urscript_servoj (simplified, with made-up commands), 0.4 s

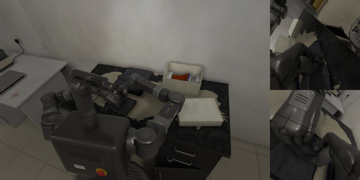R joints 88 22 -79 90 90 -60 -14, 507 48 29, -8 3 -100, 20 98 1, 6, tips 16 23 124, 18 45 123, 6 45 63, -10 43 56, -22 42 51. L joints 78 47 -72 120 87 -60 -38, 423 65 29, 22 -6 -97, 20 98 -2, 0, tips 14 -35 125, 16 -56 126, 7 -45 63, -11 -43 56, -22 -42 51. Torso joints 150. Base. Camera -209 -303 870, 68 23 -70, 22 -97 -10
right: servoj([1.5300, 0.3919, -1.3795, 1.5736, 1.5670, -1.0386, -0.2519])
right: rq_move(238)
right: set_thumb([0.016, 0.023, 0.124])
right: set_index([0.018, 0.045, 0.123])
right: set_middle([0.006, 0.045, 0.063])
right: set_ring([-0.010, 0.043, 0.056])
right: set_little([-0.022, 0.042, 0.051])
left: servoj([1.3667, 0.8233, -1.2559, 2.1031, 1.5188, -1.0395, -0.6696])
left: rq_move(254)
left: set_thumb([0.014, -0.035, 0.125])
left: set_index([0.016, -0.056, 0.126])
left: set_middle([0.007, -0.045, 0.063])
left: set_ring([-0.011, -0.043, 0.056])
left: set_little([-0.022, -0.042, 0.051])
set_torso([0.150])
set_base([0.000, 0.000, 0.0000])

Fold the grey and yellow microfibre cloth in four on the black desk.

right: servoj([1.6186, 0.3960, -1.3025, 1.5843, 1.6590, -1.1498, -0.2586])
right: rq_move(255)
right: set_thumb([0.015, 0.033, 0.123])
right: set_index([0.019, 0.038, 0.121])
right: set_little([-0.021, 0.041, 0.051])
left: servoj([1.4942, 0.7612, -1.1870, 2.1347, 1.5698, -1.1386, -0.4957])
left: rq_move(255)
left: set_thumb([0.016, -0.046, 0.122])
left: set_index([0.018, -0.045, 0.122])
left: set_ring([-0.011, -0.044, 0.055])
set_base([0.000, 0.000, 0.0002])
